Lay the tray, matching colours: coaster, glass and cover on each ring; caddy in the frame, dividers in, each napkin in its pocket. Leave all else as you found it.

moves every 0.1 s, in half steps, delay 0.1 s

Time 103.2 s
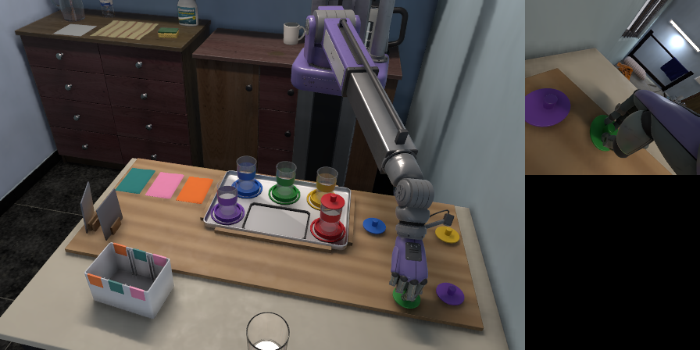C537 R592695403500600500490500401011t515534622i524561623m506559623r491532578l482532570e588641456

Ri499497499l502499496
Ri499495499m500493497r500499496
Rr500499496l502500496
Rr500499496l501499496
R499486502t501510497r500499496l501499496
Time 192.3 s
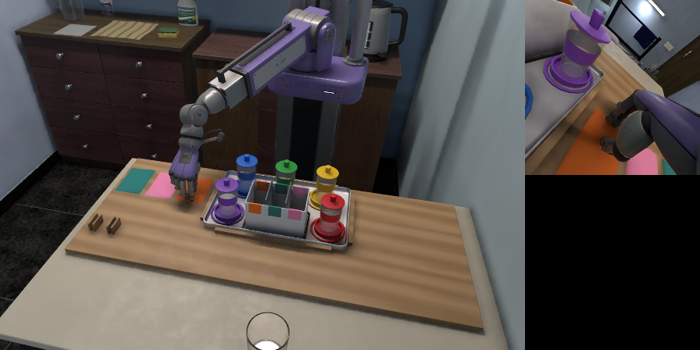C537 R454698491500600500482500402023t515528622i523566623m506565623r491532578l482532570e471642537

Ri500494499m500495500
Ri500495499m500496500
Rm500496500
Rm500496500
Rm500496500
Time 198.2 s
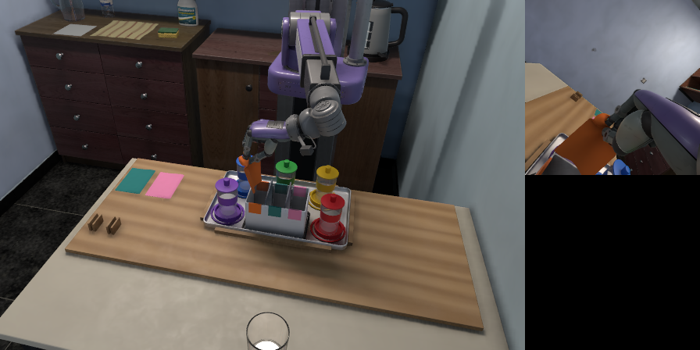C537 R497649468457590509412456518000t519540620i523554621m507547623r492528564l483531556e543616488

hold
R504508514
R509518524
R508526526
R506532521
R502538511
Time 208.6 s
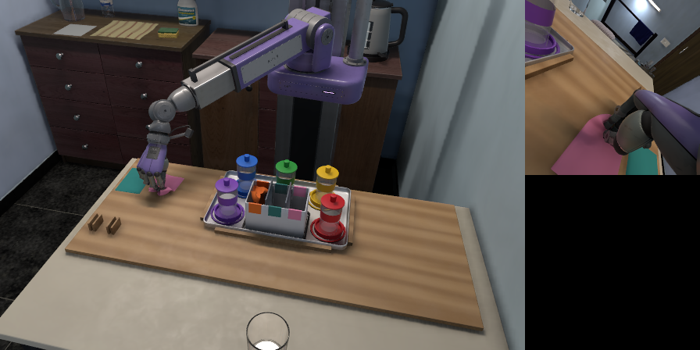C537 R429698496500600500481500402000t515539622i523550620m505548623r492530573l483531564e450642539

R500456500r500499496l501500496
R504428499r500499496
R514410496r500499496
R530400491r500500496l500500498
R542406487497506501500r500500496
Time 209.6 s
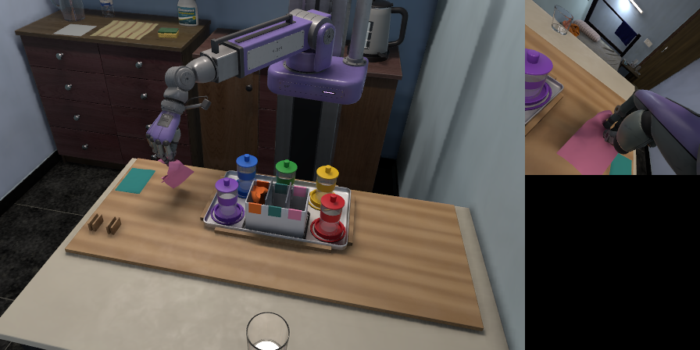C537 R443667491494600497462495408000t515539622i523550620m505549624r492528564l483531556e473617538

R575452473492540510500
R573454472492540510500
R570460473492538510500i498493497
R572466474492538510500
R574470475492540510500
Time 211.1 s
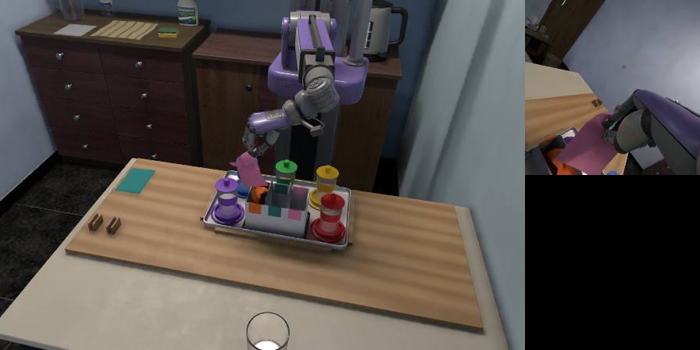C537 R503648470462593501408463487000t516540622i524551620m505548623r492528564l483531556e549613501

R574506475496532507500
R560508480496530505500
R548508485497524503500
R536504487497518503500
R524502491499514502500
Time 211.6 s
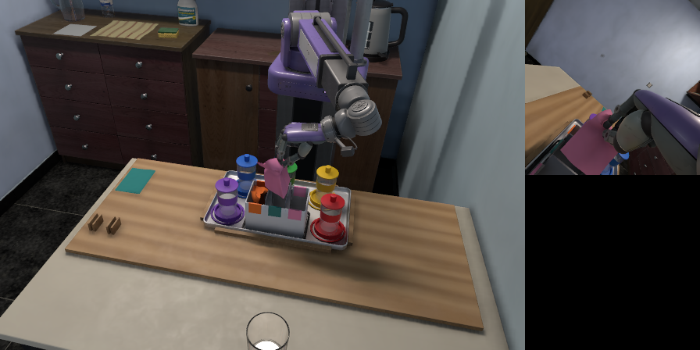C537 R520650464457590506410457512000t516540622i524551620m505548623r492528564l483531556e563616486

R516502495499510502500
R507500498
hold
hold
hold
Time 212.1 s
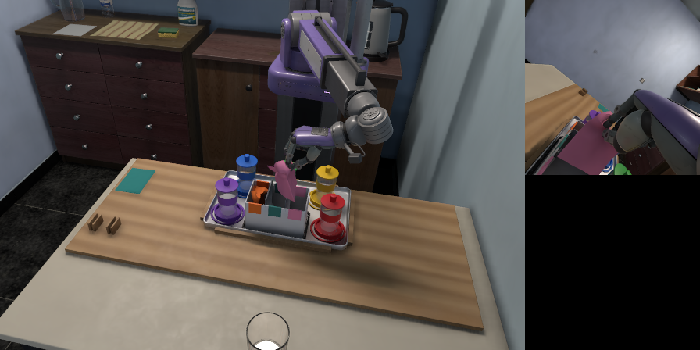C537 R523650463456590508412456517000t516540622i524551620m505547623r492528564l483531556e566617483

hold
hold
hold
R497500503
hold
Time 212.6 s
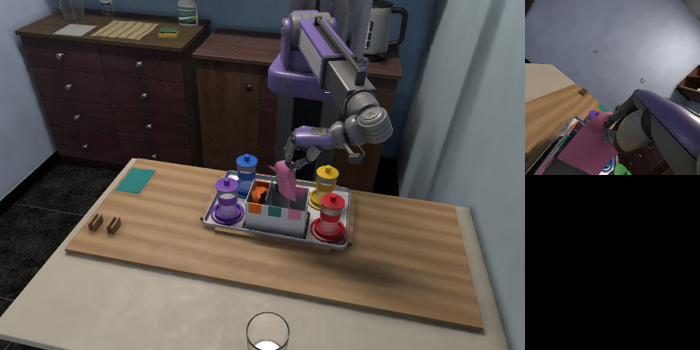C537 R523650463457590508412456517000t516540622i524551620m505547623r492528564l483531556e566617483

R497498503
hold
hold
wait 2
R502498501
R514498496
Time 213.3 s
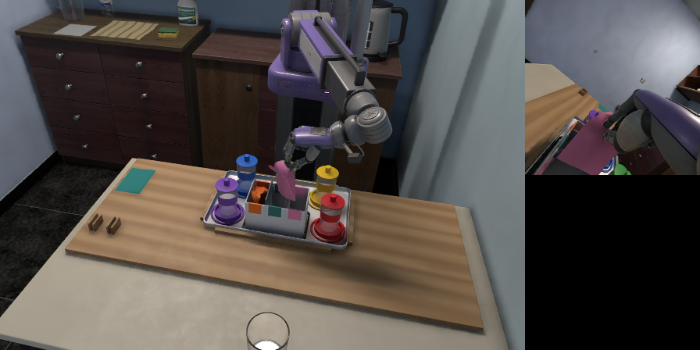C537 R523650463457590508412456517000t516540622i524551620m505547623r492528564l483531556e565617483

R525502494
R523516495
R511530498499500497500
R504540499
R502542501
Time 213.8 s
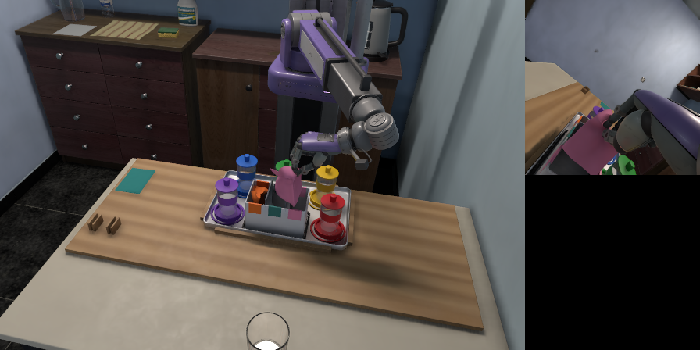C537 R527656462457590508412457517000t516540622i524551620m505547623r492528564l483531556e569621482

R501542503500500500500
R501544503
R501542503
R501542503
R501534503
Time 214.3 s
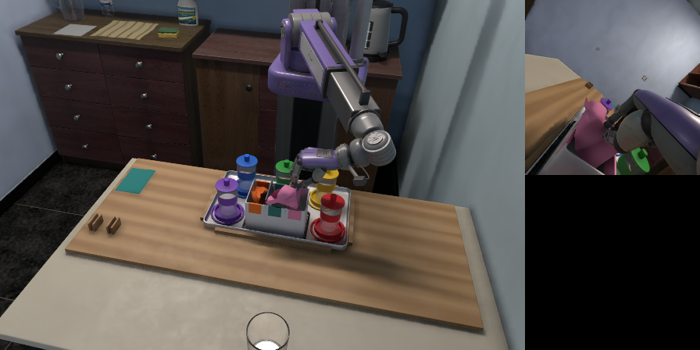C537 R528667462457590508412456517000t516540622i524551620m505547623r492528564l483531556e570631481

R501526503
R499512502
hold
R497498501
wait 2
R507500504t501516493i498495498m500493496r499500500l500500502
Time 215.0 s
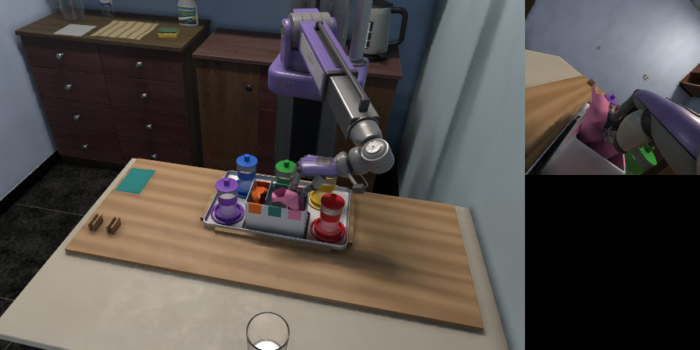C537 R528671462457590508412457517000t516540622i524551620m505547623r492528564l483531556e570634481

R513504505t500504497i500504501m501507501r499501505l500501504
R511504504t499491499i501512502m501515500r500501506l500501511
R503500503t499485500i501516502m501519500r500502511l500500508
Rt499485501i500515502m500515499l500500506
Rt499492501i499508501m500509499r499502504
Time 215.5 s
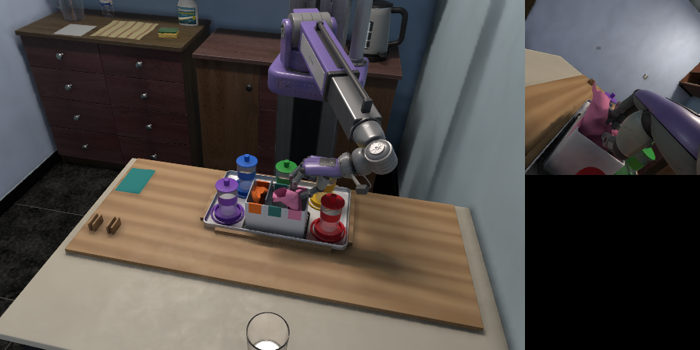C537 R530671462457590508412456517024t515528622i524567622m507566623r492530576l483531566e572634482

Rr499501502l499501505
Rm500501500
Rr500500501l500501502
R499496502l500500502
R499480502
R495462502l500500501
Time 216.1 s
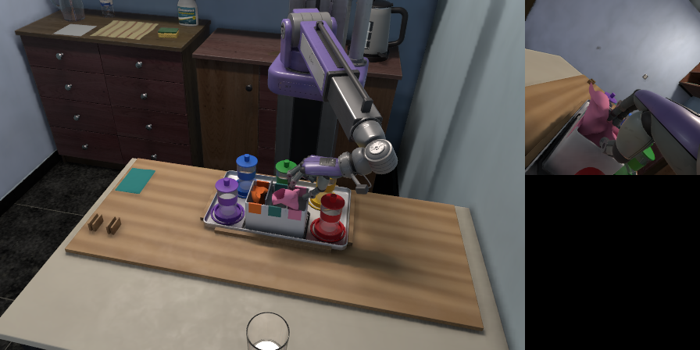C537 R531670462457590508412456517030t515525622i523569623m507570623r491531579l482532570e572633482

R473452510
R452454517500498500500
R440466520503490497500
R440480520504478495500
R438492521504470493500
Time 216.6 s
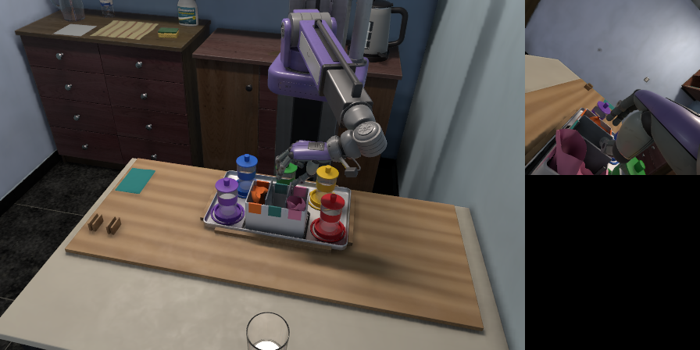C537 R520661465459591507410458510030t515525622i523569623m507570623r491531579l482532570e562625488

R432494525505464491500
R416494530506462489500
R400494533506462489500
R393494535505464491500
R393496535505462491500
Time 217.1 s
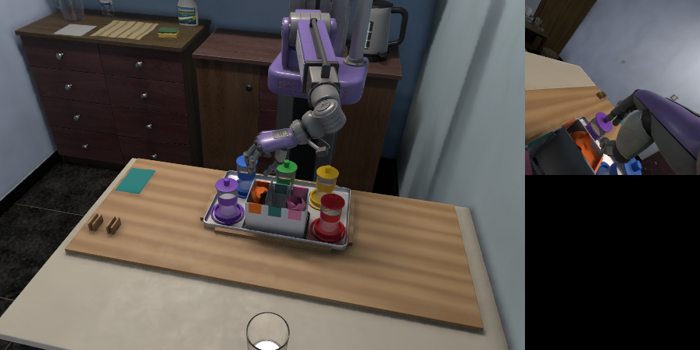C537 R499660472466594500408467479030t515525622i523569623m507570623r491531579l482532570e541620507

R391502535505462491500
R391506535505462491500
R390510537505462491500
R390514537505462491500
R393520535505464491500
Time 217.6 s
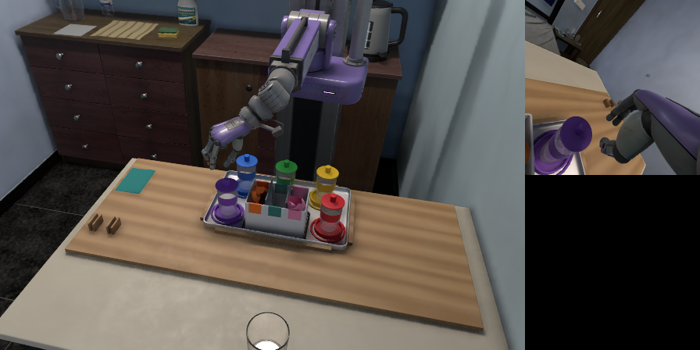C537 R472663480475597496418477448030t515525622i523569623m507570623r491531579l482532570e513619524

R392526533505464491500
R394532533505464491500
R394536533505464491500
R396538532506464489500
R399540531507464492500
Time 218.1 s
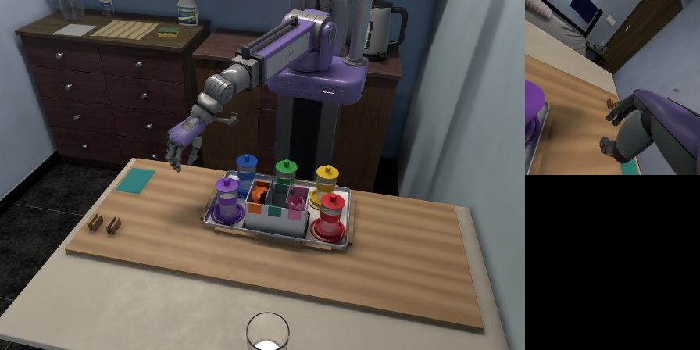C537 R446671488485599495437486424030t515525622i523569623m507570623r491531579l482532570e483623535

R400546532507466492500
R400548532505466491500
R401548530505466491500
R406546529507464492500
R426538524507466492500
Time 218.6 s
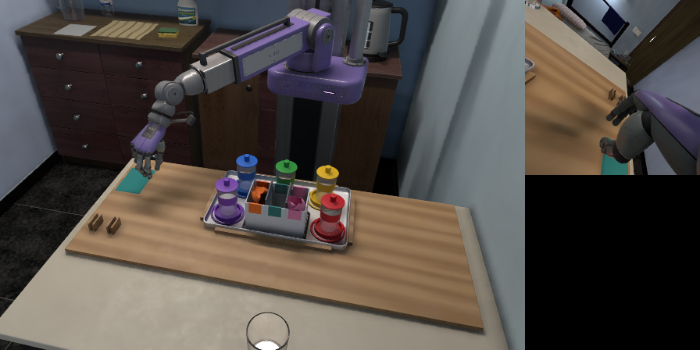C537 R421683496495600497462495408030t515525622i523569623m507570623r491531579l482532570e450631540

R448524516505468491500
R459520514504474493500
R458524513503482497500
R459528514
R462528512
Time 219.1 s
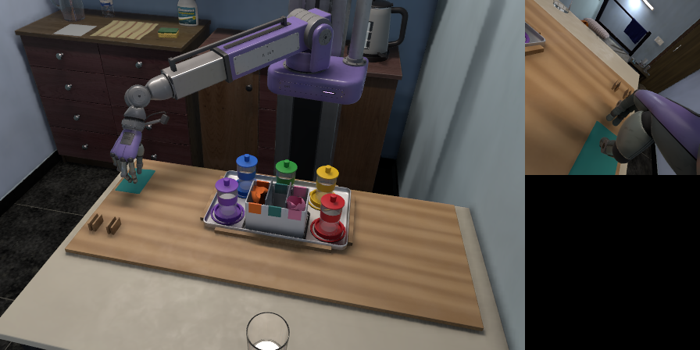C537 R409690500500600500481500402030t515525622i523569623m507570623r491531579l482532570e431636542

R471524509500500500500
R483520507
hold
R499504502
hold
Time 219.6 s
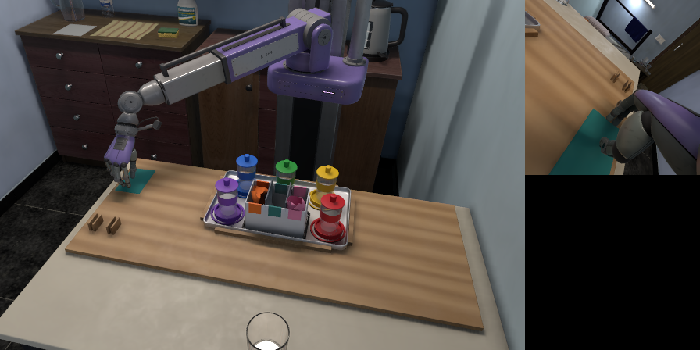C537 R405695501500600500481500402030t515525622i523569623m507570623r491531579l482532570e427640542

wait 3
R502498501
R504498499
hold
R503498499
hold
hold
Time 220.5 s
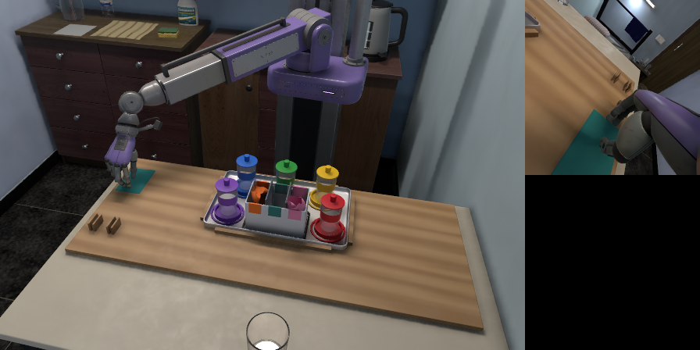C537 R405695501500600500481500402030t515525622i523569623m507570623r491531579l482532570e428640542

hold
R500508500
R500516500
R500518500
R500514500500498500500
hold
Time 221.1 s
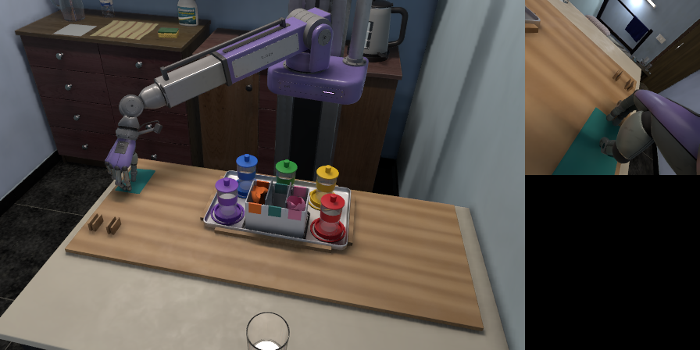C537 R405698501500600500481500402030t515525622i523569623m507569623r491531579l482532570e427643542

Rt500501500
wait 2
R500504500t500504500i500498500m500497500
Rt500505500i500497500m500496500
R500506500i500496500m500495500
Rt500505500i500496500m500496500
Rt500505500i500496500m500496500
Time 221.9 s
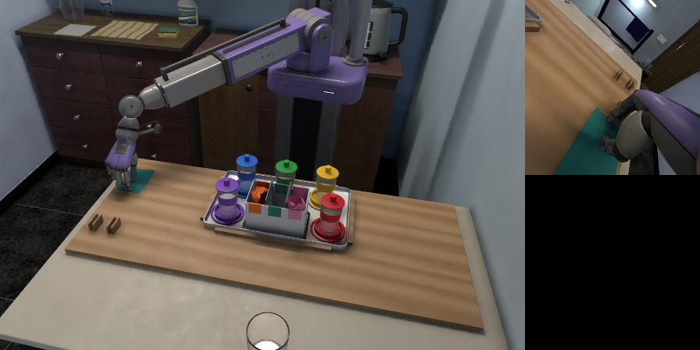C537 R405698501500600500482500402023t515528622i523566623m507565623r491531579l482532570e427643542

Rt500505500i500496500m500496500
Rt501500500i500496500m500496501
Ri500496499m500496500
Rt500499500i500496499m500495500
Rm500495500
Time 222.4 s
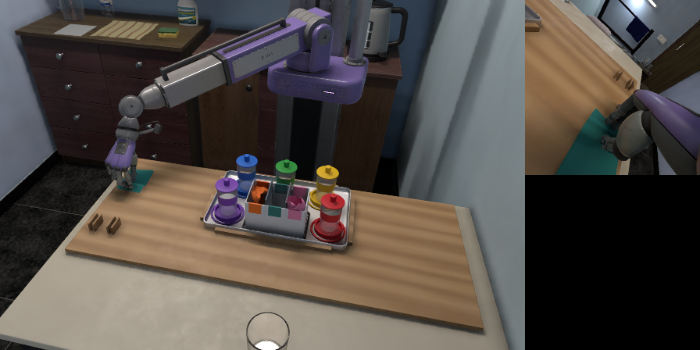C537 R405698501500600500482500402015t515529622i523559622m507559623r491531579l482532570e427643542

Ri501500500m500495500
Ri500501500m500495500
Rm500495500
Rm500496500
Ri500503501m500496500
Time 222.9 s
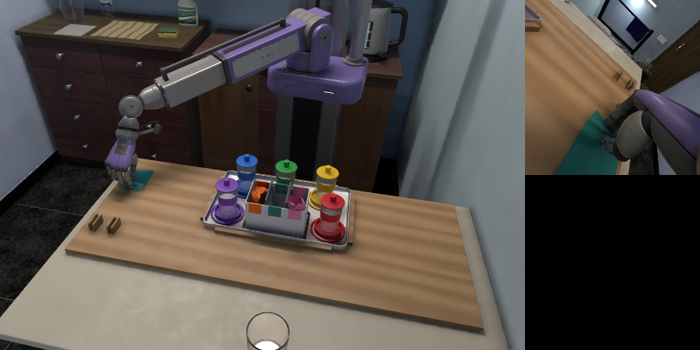C537 R405698501500600500482500402011t515529622i523559622m507551623r491531579l482532570e427643542

Rt501508498i500502501m499498499r500500498l501500500
Rt502516495i499497499m499496497r500499496l501499497
Rt502521493i499492498m499493496l502499496
Rr500499496
Rr500499496l502500496
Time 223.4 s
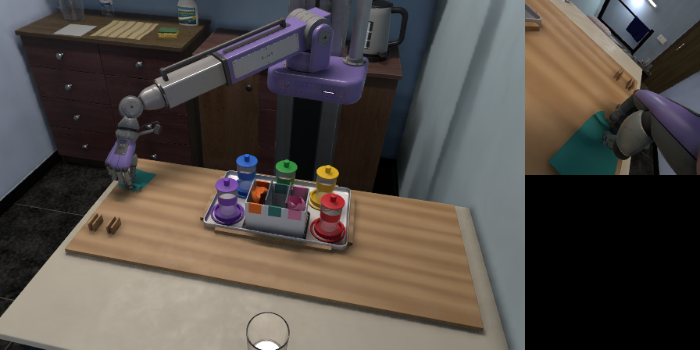C537 R405698501500600500482500402001t516536620i523556621m506548622r491531575l483531567e427643542

Rm499492496r500499496l501499496
R502502501t501516494i499497499m498491496r500499496l501499496
R504490499r500499496l501500496
R506474500m497490496r500499496l501500497
R521454494t501516494i500497499r500499496l501500497
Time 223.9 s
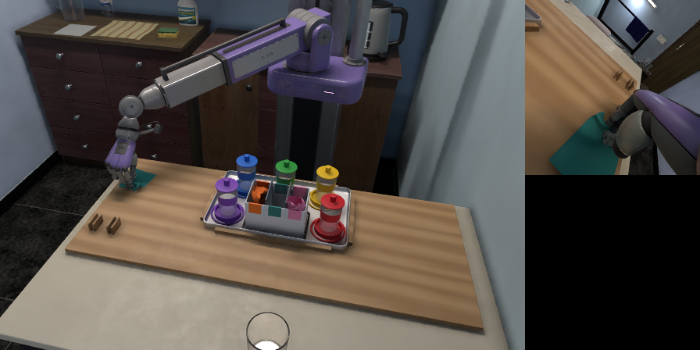C537 R405697501500600500482500402000t516537621i522553621m508549623r492529570l484530561e428641542

R542440487500502500500r500499496l500500498
R566438480500504500500t501517493r500500496
R582438475497508501500r500500496l500501499
R590442472497510501500
R593442468497510501500t500517493r500500497
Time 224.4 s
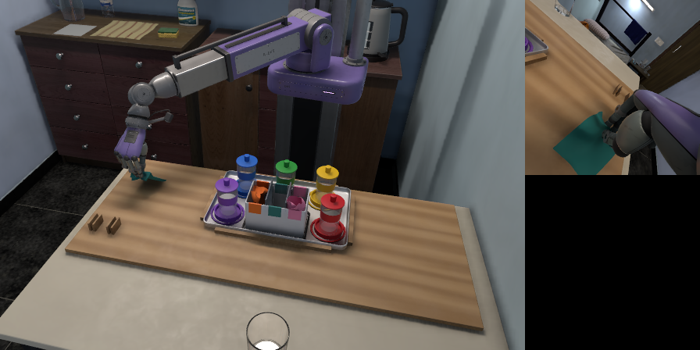C537 R419683496499600499478499403000t517537621i523553620m508549623r492528566l483531557e444629539

R595444469499508502500i499497499
R594446471499508502500
R594448471497508501500
R595448469497508501500
R597450470497510503500
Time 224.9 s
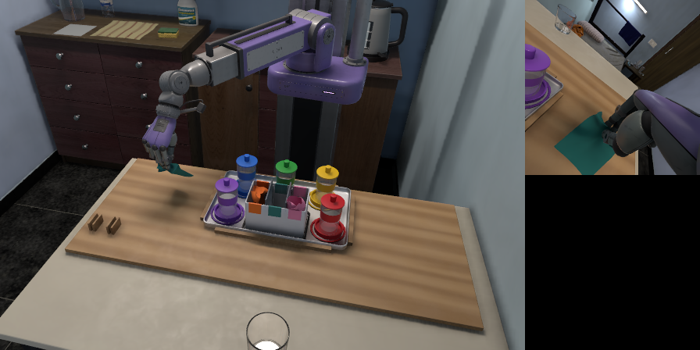C537 R443669488497600498470497405000t517538621i522553620m508549623r492528565l483531556e469618534

R597454470497512503500
R589458473496520505500
R581464475494530506500
R575468477493536508500
R575472477492536510500
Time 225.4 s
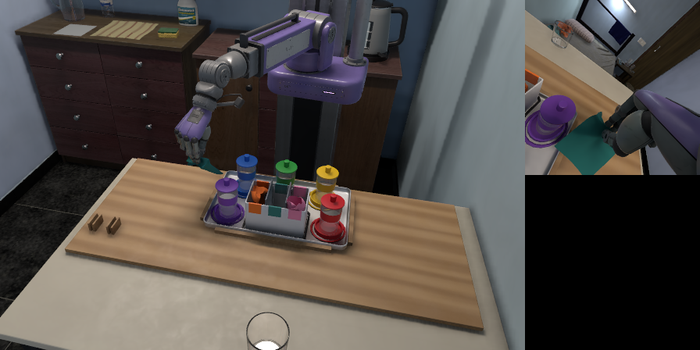C537 R465659481492600496453492412000t517538621i522553620m508549623r492528565l483531556e495611530

R575474477492536510500
R575476477492538510500
R574476476493538508500
R574476476493538508500
R574474476492538510500
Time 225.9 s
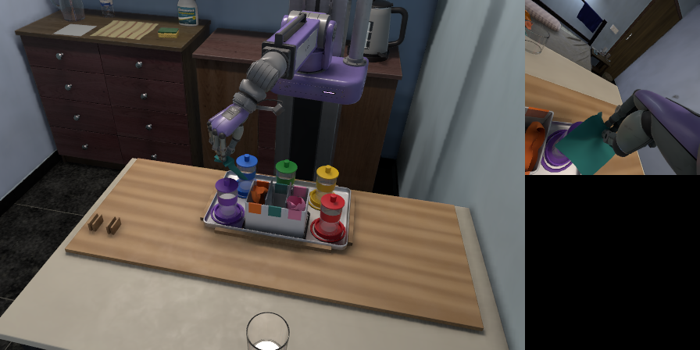C537 R484652474482598494429483432000t517538621i522553620m508549623r492528565l483531556e520609522

R573476478492538510500
R561482481492538510500
R543488485495538509500
R531492489495538509500
R529494491495538509500
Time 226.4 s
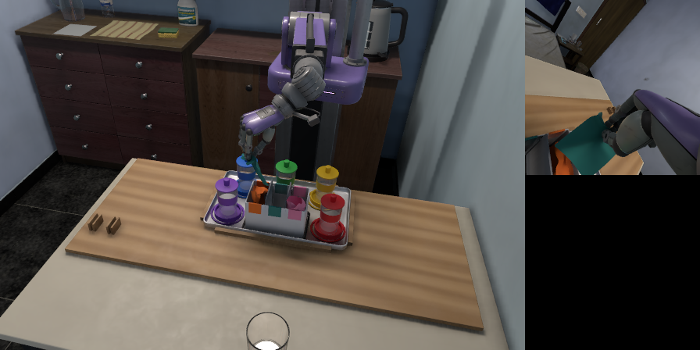C537 R499648470471596497413472460000t517538621i522553620m508549623r492528565l483531556e539608510

R533494490494536511500
R537494490492536510500
R535498489492536510500
R529502491495536509500
R519506494495534509500
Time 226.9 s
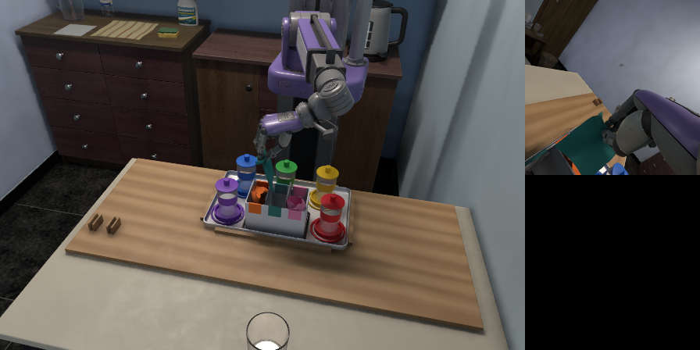C537 R508647467462593501408462491000t517538621i522553620m508548623r492528565l483531556e551611496

R512508496496530507500
R505508498496524505500
R503508499497520503500
R499506502499516504500t500517493
R499504502499512504500
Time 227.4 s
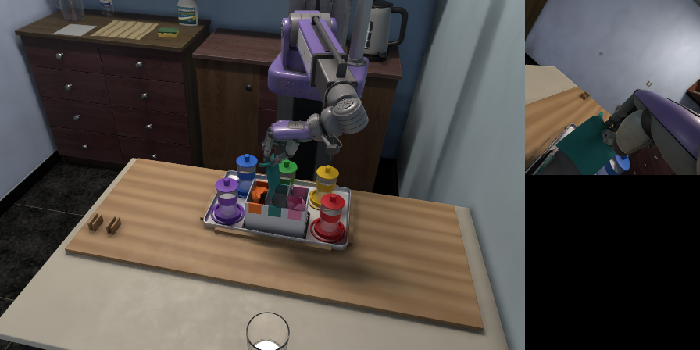C537 R510649466458590507411457514000t517538621i522553620m508548623r492528565l483531556e554615487

hold
hold
hold
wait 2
R495498502
R494498504
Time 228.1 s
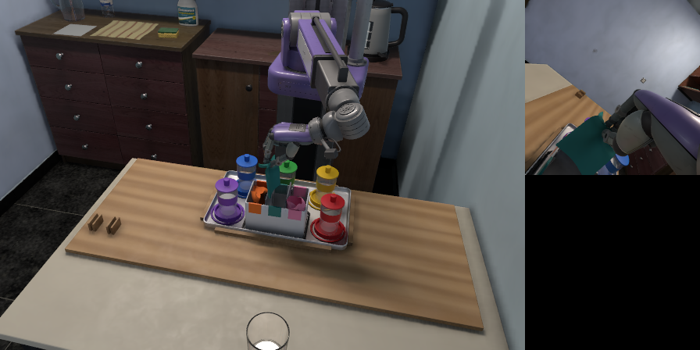C537 R510649466457590508412456517000t517538621i522553621m508549623r492528565l483531556e555616486

hold
hold
hold
R508502513
R519506525
R519518525
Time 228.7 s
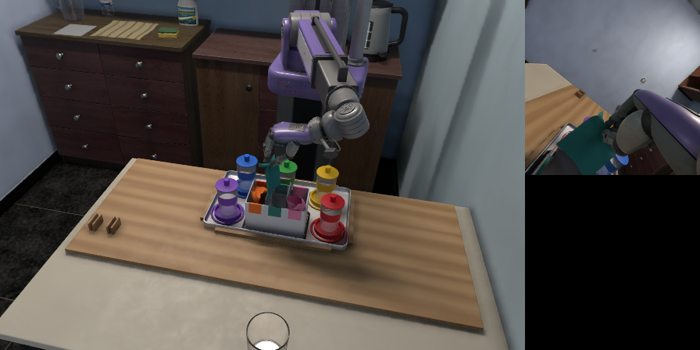C537 R512650468457590508412456517000t517538621i522553621m508549623r492528565l483531556e556616488

R513530517
R506540508
R503544503
R503544497
R506544494
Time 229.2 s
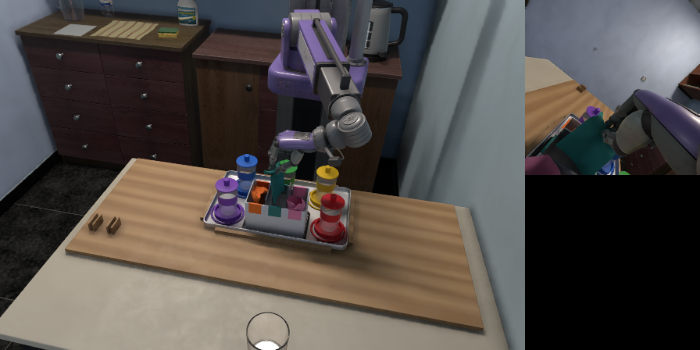C537 R514660470457590508412456517000t517538621i522553621m508549623r492528565l483531556e558625490

R506542494
R506542494
R504534495
R503526497
R503514499
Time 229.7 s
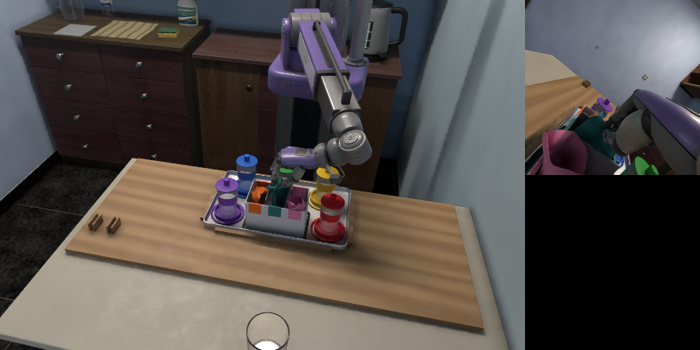C537 R516670468457590508412456517000t517538621i522553621m508549623r492528565l483531556e559633487

hold
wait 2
R497496503t500513495i500499500m498493496r500501499l500500502
Rt499498499i501511502m500507500r500501505l501499505
R497496501t498480502i502523503m501525501r500501506l500500509
Rt497473502i502529502m500533501r499502511l499502512
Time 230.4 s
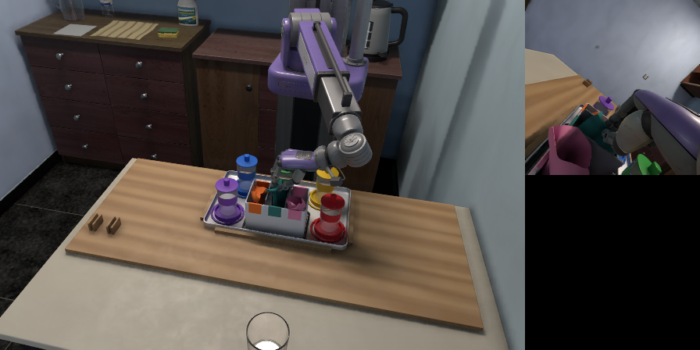C537 R516670468457590508412456517003t518538621i523559622m508553623r492529568l483530559e559633487

Rt498477501i500518500m498521499l499502509
Rt499485500i500509499m498512498r499502505
Rt498485499i500502499r500501502
R504500501t498483500l500501502
R504486501t498480500
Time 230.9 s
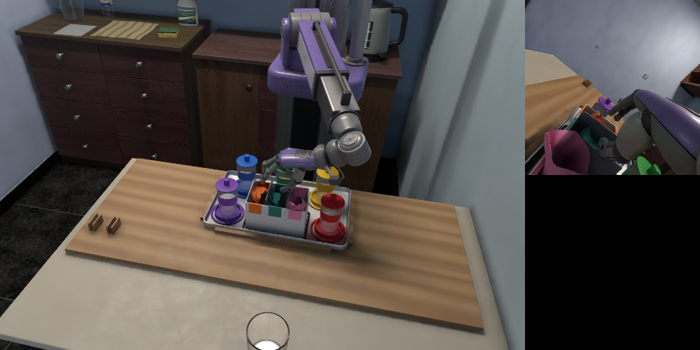C537 R515669468457590508412457518044t516523621i524583623m507582623r491532578l482532570e559632487

R504466501t498479500
R502440501t498482499
R497420501t499489499l501500500
R492414499t501505500
R485418495t501509501
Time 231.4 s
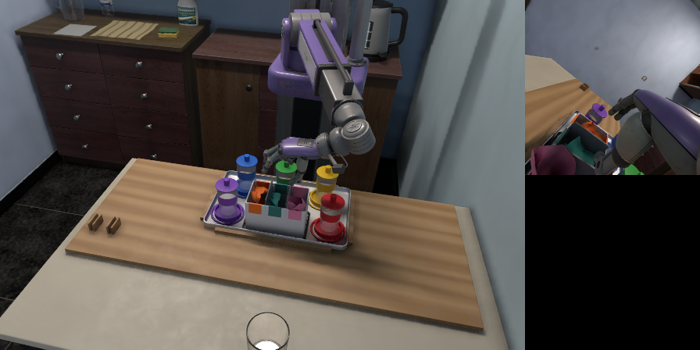C537 R516656468457590508412457517066t514502620i524583623m507583623r491532578l482533570e559620487

R479436488t501510501
R474452485t500504501
R475466487
R480474491
R489486496
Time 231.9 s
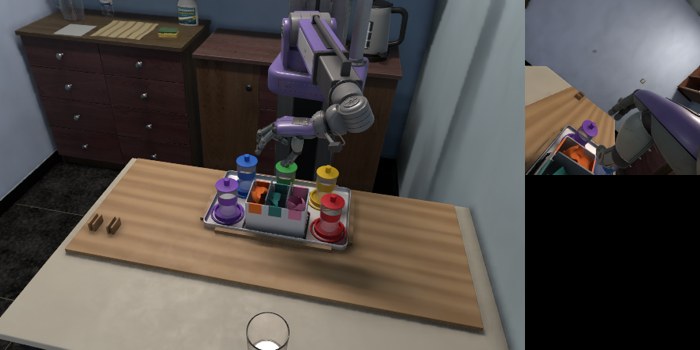C537 R511643464457590508412457517056t515512622i524583623m507583623r491532578l482532570e555610484

hold
hold
hold
R502500501501494498500t500503500i500495500m500496500
R505504498501488496500t500506500i500491500m500493500
R508508494504480493500t500509500i500489500m500490500
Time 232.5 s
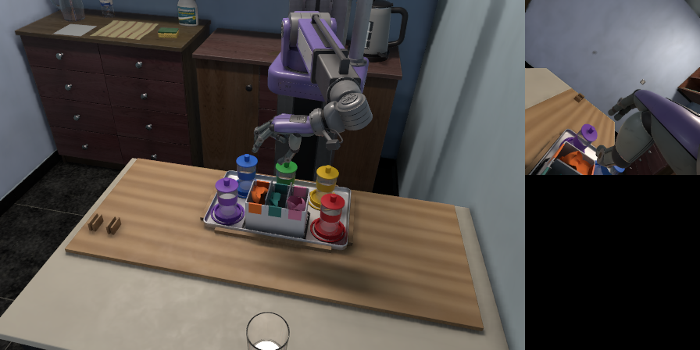C537 R511643463458590508411457515052t515513622i524580623m507581623r491532578l482532570e555610485

R511512493505474491500t500509500i500495500m500495500
R516512491505468491500t500507500i500496500m500495500
R518514489504464489500t500494500i499500500m500499500
R517514489506464489500t500501499i499494500m500494499r500499498l501500499
R516514491506464489500t500501500i500499500m500498500r500500499l500500501
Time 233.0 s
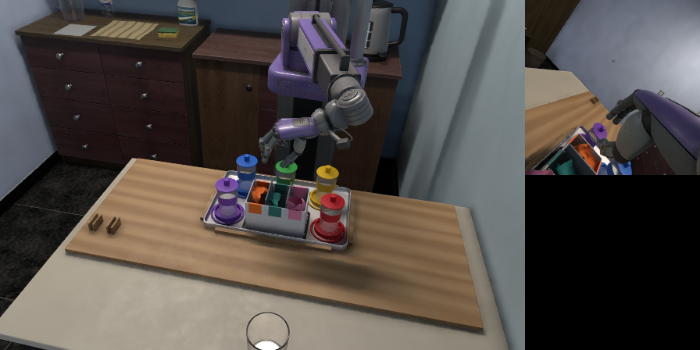C537 R515646460464593502407464490037t515520622i524572623m507572623r491532578l482532570e556610492

R514514490506462489500t500505500i500499500l500500501
R514512490505462487500t500502500i500499500m500499500l500500501
R514512490505464487500t501508498i500496499m499496499r500499498l501500498
R513512492506464487500t500501500i501500500m499500500r500499500l501500500
R511512491506462489500i500502500m500502500
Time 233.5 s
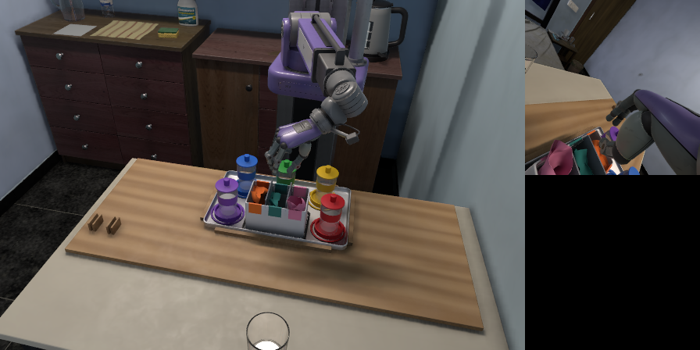C537 R519650457473596497413474459026t516527621i524567622m506568622r492531577l482532569e553609499

R510510491506462489500t499498501r500500501
R510508491506462489500
R509508492506464489500
R509510492505464487500
R509510492506464487500
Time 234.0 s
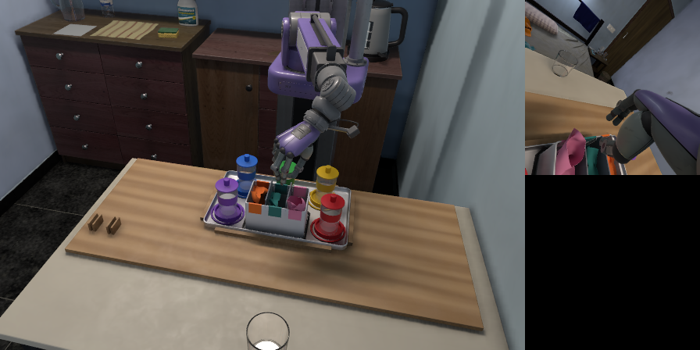C537 R523653454483598496429485431030t515525622i523570623m506570622r492531578l482532570e546609504

R508508494506462487500
R506508494506462487500
R506506494504464489500
R504506493504468489500
R506504496505470491500
